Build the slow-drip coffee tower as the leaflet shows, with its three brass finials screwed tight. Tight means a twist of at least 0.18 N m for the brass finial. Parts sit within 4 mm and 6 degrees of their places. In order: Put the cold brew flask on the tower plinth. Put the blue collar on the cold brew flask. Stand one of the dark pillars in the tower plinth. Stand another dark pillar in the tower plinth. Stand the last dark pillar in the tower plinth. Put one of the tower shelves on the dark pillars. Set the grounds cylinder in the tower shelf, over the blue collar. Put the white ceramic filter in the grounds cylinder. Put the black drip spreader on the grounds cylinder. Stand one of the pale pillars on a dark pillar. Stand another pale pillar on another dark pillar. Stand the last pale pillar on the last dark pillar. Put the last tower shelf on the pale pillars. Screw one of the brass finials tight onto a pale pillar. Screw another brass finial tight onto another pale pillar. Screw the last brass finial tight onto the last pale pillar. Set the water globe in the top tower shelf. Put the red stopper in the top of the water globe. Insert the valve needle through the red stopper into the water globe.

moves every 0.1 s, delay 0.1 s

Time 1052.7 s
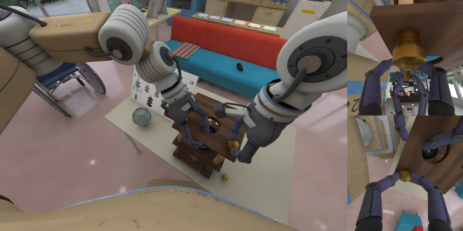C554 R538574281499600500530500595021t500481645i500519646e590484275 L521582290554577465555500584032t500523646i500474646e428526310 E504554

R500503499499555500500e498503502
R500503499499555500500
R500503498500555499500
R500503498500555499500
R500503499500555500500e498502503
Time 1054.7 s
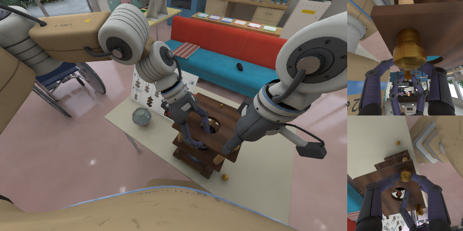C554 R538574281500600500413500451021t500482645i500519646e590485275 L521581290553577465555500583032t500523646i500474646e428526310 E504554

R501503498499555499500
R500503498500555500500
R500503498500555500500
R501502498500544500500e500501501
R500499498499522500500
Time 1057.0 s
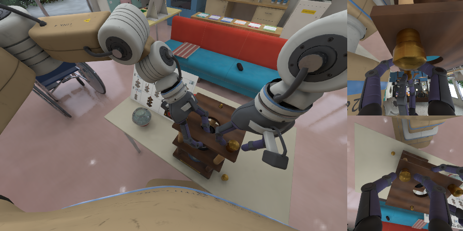C554 R538573281500600500402500518038t500472646i500527646e591485275 L521581290553577465555500584032t500523646i500474646e428526310 E504554

R499499499500445500500
R499499499500445500500
R499498498501446499500
R500498498501446500500e499498498
R499499499500445500500
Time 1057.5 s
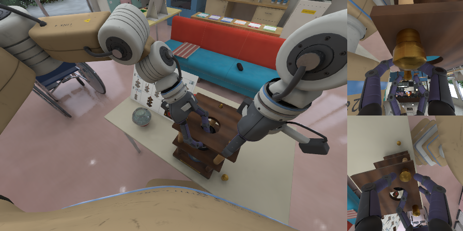C554 R538573281500600500430500429038t500472646i500527646e590485275 L521581290553577465555500584032t500523646i500474646e428526310 E504554

R499499499500445500500
R499499499500444500500
R500499498501445500500e500499498
R500499499501446500500
R499499499500446500500
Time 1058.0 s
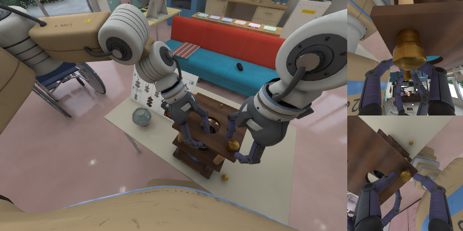C554 R538574281500600500521500402038t500472646i500527646e590484274 L521581290554577465555500584032t500523646i500474646e428526310 E504554

R499498499500445500500
R499499498500446500500e500499499
R500499498501445500500 Lt500478492i500534485
R500499499501446500500
R499499499500446500500
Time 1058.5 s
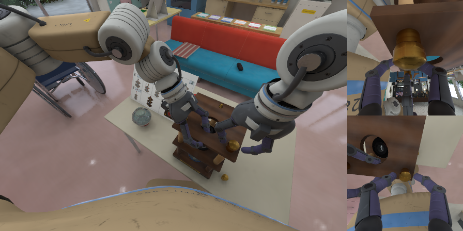C554 R538573281500600500592500462038t500472646i500527646e590484274 L521581290553577465555500584032t500523646i500474646e428526310 E504554

R499499499500445500500e499500500
R499498499500445500500
R500498499500446500500
R500499499500446500500e500500500
R499499499500445500500
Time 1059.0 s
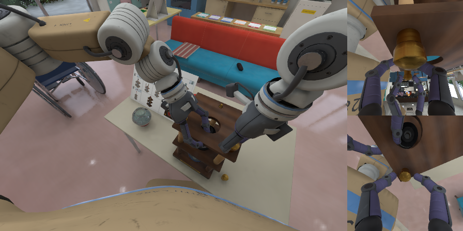C554 R538573281500600500584500554038t500472646i500527646e590484274 L521581290554577465555500584032t500523646i500474646e428526310 E504554

R499499498500445500500
R500499498500445500500
R500499499500446500500e500500500
R499499499500457500500
R499499499500478500500
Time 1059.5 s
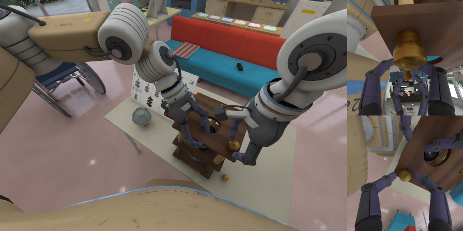C554 R538573281500600500502500600038t500472646i500527646e590483274 L521581290554577465555500584032t500523646i500474646e428526310 E504554

hold
hold
hold
Rt500504500i500496500
hold
Rt500504500i500496500
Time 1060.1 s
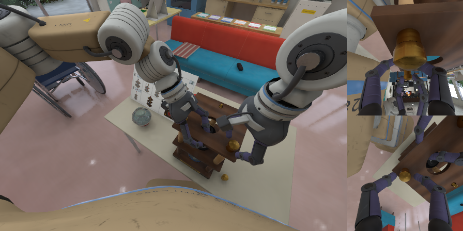C554 R538573281500600500482500598037t500473646i500527646e590483274 L521581290554577465555500584032t500523646i500474646e428526310 E504554

Rt500504500i500496500
Rt500504500i500496500
Rt500504500i500496500
Rt500499500i500496500
Rt500503499i500495499
Rt500512496i500483494
Rt500521491i500473487
R499500498t500522491i500470485
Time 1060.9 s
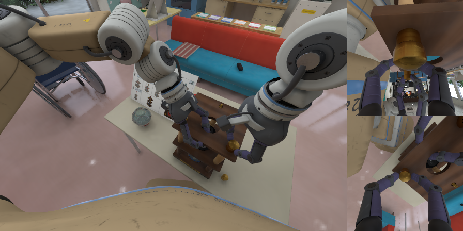C554 R538573281500600500482500598023t500480645i500519646e590483274 L521581290554577465555500584032t500523646i500474646e428526310 E504554

R499503498t500522490i500469484
R500504499500511500500i500469485
R500503499500532500500t500521491
R500503499500549500500e499501502
R500503499500555500500
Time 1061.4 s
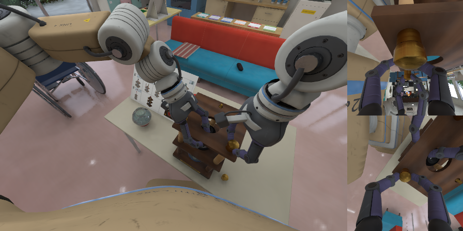C554 R538574281500600500501500600021t500481645i500519645e590484275 L521581290554577465555500584032t500523646i500475646e428526310 E504554

R500503499500555500500
R500503499500555500500
R500503499500556500500e498502502
R500503499500556500500
R500503499500554499500
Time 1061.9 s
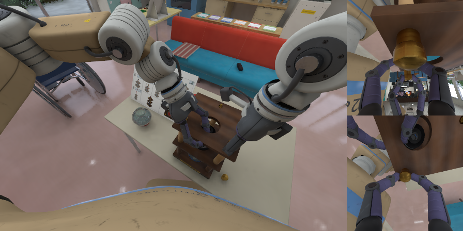C554 R538574281499600500583501555021t500481645i500519645e590484274 L521581291554577465555500584032t500523646i500475646e428526310 E504554

R500503499500555499500
R500503499500555500500e498501502
R500503499500555500500
R500503499500555500500
R500503499500556500500
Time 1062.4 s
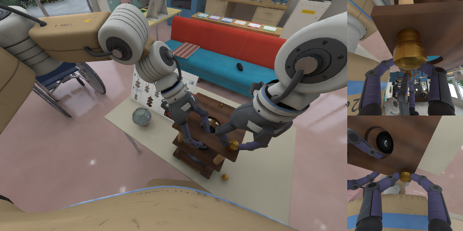C554 R538574281500600500593500463021t500481645i500519645e590484275 L521581291554577465555500584032t500524646i500475646e428526310 E504554

R500503499500556500500e499502502
R500503499500555500500
R500503499500556500500
R501503499500555500500e499502503
R501503499499555500500
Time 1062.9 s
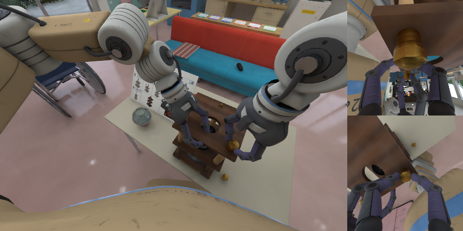C554 R538574281500600501521501402021t500482645i500519645e590484275 L521581291554577465555500584032t500524646i500475646e428526310 E504554

R500503499499555500500
R500503499500554500500e499502502
R500503498500555500500
R500503498500555500500
R501503499500556500500
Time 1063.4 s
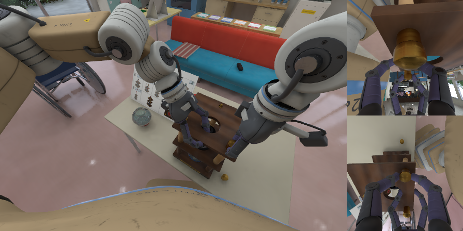C554 R538574281500600500432500427021t500481645i500519645e590484275 L521581290554577465555500584032t500524646i500475646e428526310 E504554

R501503499499556500500e499502503
R500503498499556500500
R500503498500555500500
R500503498500556500500
R500502499500544500500e499501501
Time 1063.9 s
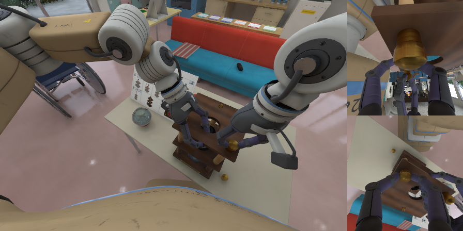C554 R538574281500600500401500516021t500481645i500519645e590485275 L521582290554577465555500584032t500524646i500475646e428526310 E504554

R500499499500523500500
R500498498
R500498498
hold
hold
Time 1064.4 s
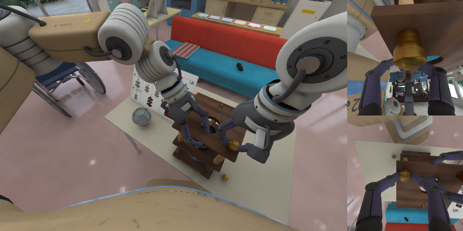C554 R538574281500600500415500553021t500481645i500519646e590484274 L521581290554577465555500584032t500523646i500475646e428526310 E504554

hold
hold
R499498499
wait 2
R499498498t500516494i500476490
Rt500506498i500491497
Rt500499500i500501500
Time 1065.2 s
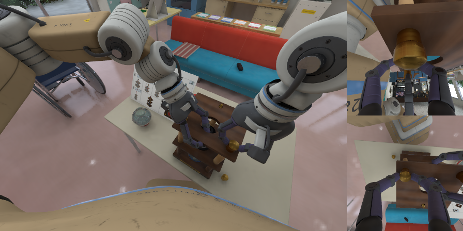C554 R538574281500600500415500553021t500481645i500519646e590484274 L521581290554577465555500584032t500523646i500475646e428526310 E504554

Rt500497500i500503500
Rt500495500i500504500
Rt500494500i500506500
hold
hold
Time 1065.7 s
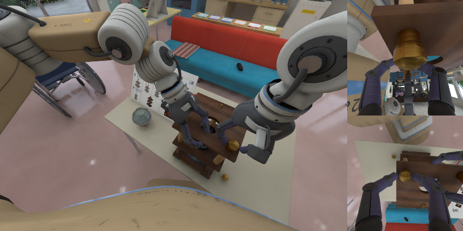C554 R538574281500600500415500553034t500474646i500525646e590484274 L521581290554577465555500584032t500523646i500475646e428526310 E504554

R499499499500497500500
R499499499500479500500
R500499499500458500500
R500499499500447500500e499500500
R500499498500446499500
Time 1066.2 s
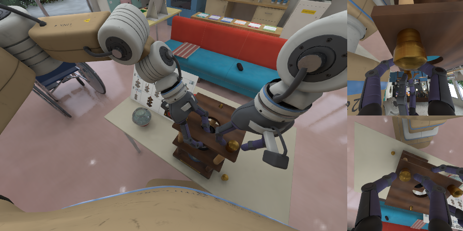C554 R538574281500600500401500517037t500473645i500527646e590484275 L521581290554577465555500584032t500523646i500475646e428526310 E504554

R499499498500445500500
R499499498500445500500
R499499499500445500500e499500499
R500499499501445500500
R500499499501446500500
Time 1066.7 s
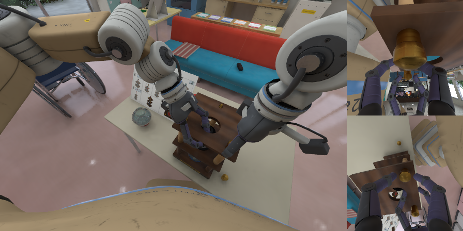C554 R538574281500600500432500427037t500473645i500527646e590484274 L521581290554577465555500584032t500523646i500475646e428526310 E504554

R499499499500446500500
R499499499500445500500e498499500
R499499499500445500500
R500498498501445500500
R500499498501444500500
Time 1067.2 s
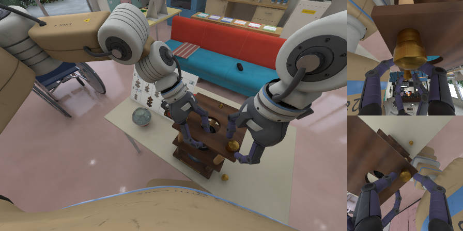C554 R538574281500600500521500402037t500473645i500527646e590484274 L521581290554577465555500584032t500523646i500475646e428526310 E504554

R500499499501444500500e499499499
R499499499500445500500
R499498499500446500500
R499499499500446500500
R500499499501446500500e499500499
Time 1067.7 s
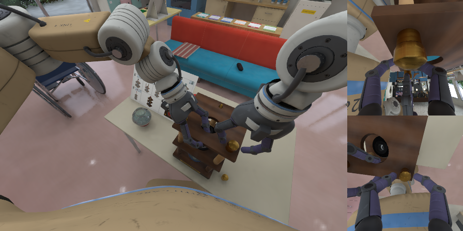C554 R538574281500600500593500464037t500473645i500527646e590484274 L521581290554577465555500584032t500523646i500475646e428526310 E504554

R500499498501446500500
R500499498500445500500
R499499499500444500500e500500501
R499499499500446500500
R499498499500446500500
